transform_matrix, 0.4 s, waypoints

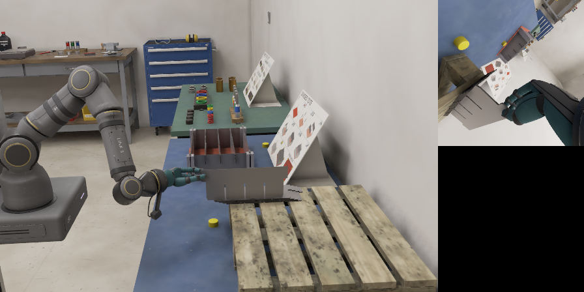R 555 -36 965, 100 -2 0, 2 100 1, 0, tips 12 33 104, 20 44 105, 5 44 105. Base. Camera 566 -1206 1444, 3 95 -32, 100 -4 -3
matrix: 0.004 0.018 1.000 0.555 0.005 1.000 -0.018 -0.036 -1.000 0.006 0.004 0.965; gripper: 0.000; thumb: 0.012 0.033 0.104; index: 0.020 0.044 0.105; middle: 0.005 0.044 0.105
base: 0.000 0.000 0.000

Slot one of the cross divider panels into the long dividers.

matrix: 0.003 0.019 1.000 0.556 0.000 1.000 -0.019 -0.039 -1.000 0.000 0.003 0.964; gripper: 0.001; thumb: 0.012 0.031 0.104; index: 0.020 0.046 0.105; middle: 0.005 0.047 0.105
